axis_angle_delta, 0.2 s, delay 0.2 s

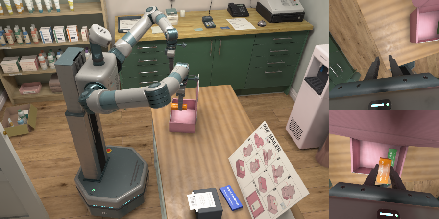R 537 -31 137, 0 0 -100, 1 -100 0, 41. L 445 288 189, 0 0 -100, 3 -100 0, 34. Base. Camera 622 -1347 1192, -11 77 -63, 99 13 -1

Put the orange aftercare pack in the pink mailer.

right position: -0.6 2.3 -1.1; rotation: 0.86 -0.44 0.26 0.5; gripper: 3.9
left position: 0.0 -0.1 0.0
base: 0.0 0.0 0.0
